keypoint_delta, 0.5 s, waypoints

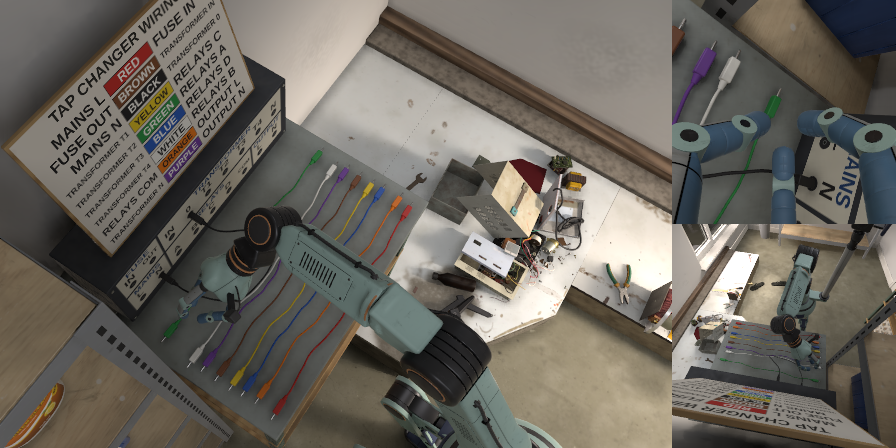R -182 1139 299, -59 72 -37, -77 -35 53, 24, tips 0 -20 146, 17 10 147, -18 10 147. Base. Camera 1246, 7 92 39, 100 -7 0

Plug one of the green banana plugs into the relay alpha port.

R482528512504502498497499503t500500500i499500500m500500500
